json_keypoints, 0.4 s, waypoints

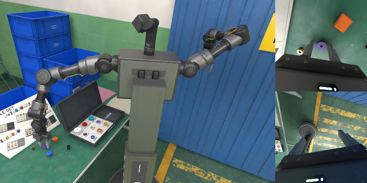R 374 -492 1299, 0 0 -100, -1 -100 0, 110. L -50 675 818, 0 0 -100, -22 -97 0, 46. Base. Camera -997 122 1845, 87 -6 -50, -3 -100 8
{"right": {"points": [374.2, -492.9, 1419.2, 374.4, -427.4, 1299.4, 373.4, -557.4, 1298.9]}, "left": {"points": [-49.3, 675.3, 938.0, -57.0, 642.4, 818.2, -42.2, 707.3, 817.9]}, "base": [0.0, 0.0, 0.000]}

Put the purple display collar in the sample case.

{"right": {"points": [374.3, -492.6, 1419.2, 374.4, -427.2, 1299.5, 373.5, -557.2, 1299.0]}, "left": {"points": [-48.9, 675.1, 938.0, -51.8, 663.2, 818.1, -46.6, 685.8, 818.0]}, "base": [0.1, 0.0, 0.000]}
